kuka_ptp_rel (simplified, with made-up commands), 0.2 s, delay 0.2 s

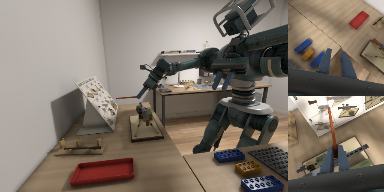R joints 80 8 -76 68 -145 92 80, 653 -76 169, 58 -30 -76, -45 -89 1, 11. L joints 123 56 -113 137 -119 88 101, 441 242 250, 67 24 -70, 33 -94 0, 22. Torso joints 417. Base. Camera 850 601 345, -31 -92 -24, -94 32 -4

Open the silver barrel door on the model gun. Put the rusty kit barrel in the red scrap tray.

R: PTP_REL {A1 0.71, A2 -2.01, A3 -0.72, A4 -2.87, A5 0.43, A6 0.57, A7 1.48}
R: GRIP(0.4)
L: PTP_REL {A1 0.11, A2 0.08, A3 0.06, A4 0.02, A5 0.12, A6 0.02, A7 -0.10}
